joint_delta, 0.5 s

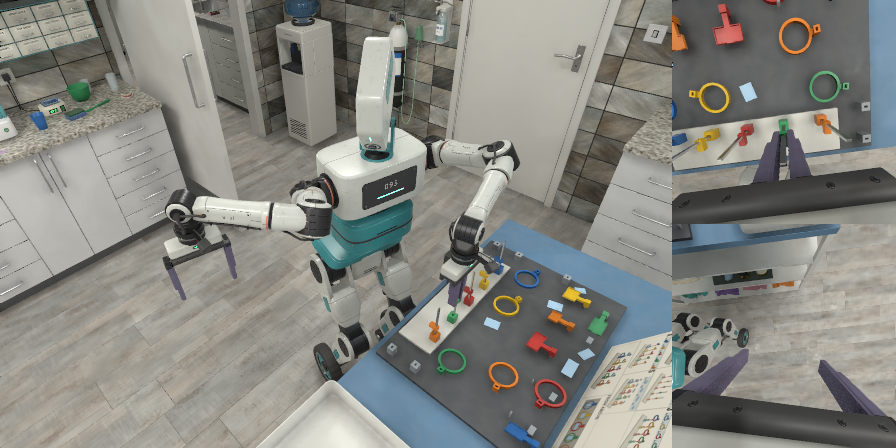R joints 117 16 67 98 61 100 59, 170 -603 234, 0 0 -100, 0 -100 0, 128. L joints 114 3 -109 72 -61 82 -102, 488 -16 116, 0 0 -100, 26 -97 0, 13. Torso joints 325. Base. Camera 1039 -670 1079, -68 36 -64, 50 86 -5

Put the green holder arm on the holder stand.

L477501487517481472513487
